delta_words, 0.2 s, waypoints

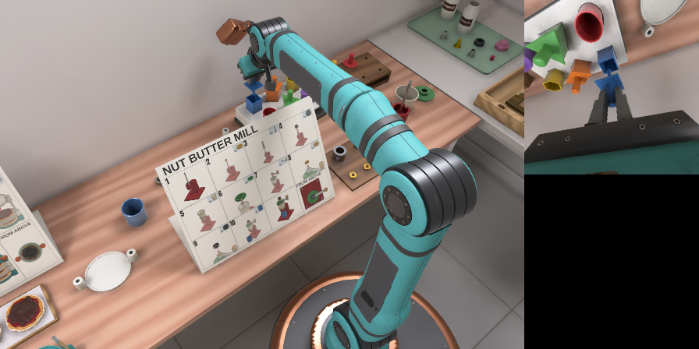R -27 827 977, -21 89 40, -87 2 -49, 15. Base. Camera 1006, 0 80 60, 100 0 0

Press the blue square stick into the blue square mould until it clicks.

R down 8 cw 1 close 4 B499500500
